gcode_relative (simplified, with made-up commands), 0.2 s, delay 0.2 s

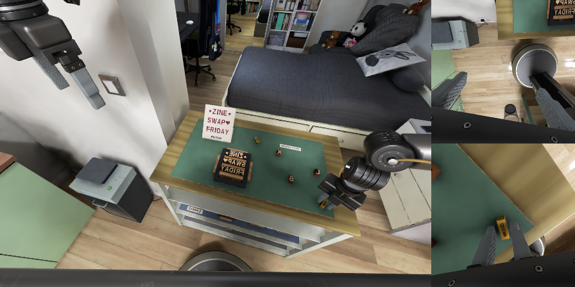R 357 -390 34, 0 0 -100, -71 -70 0, 23. L 410 271 449, 0 0 -100, -52 -86 0, 110. Camera 127 1 636, 64 1 -77, 1 -100 0

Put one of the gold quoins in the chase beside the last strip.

T1 G91 G1 X0.0 Y0.0 Z0.0 A0.0 B0.0 C0.0 S0.0
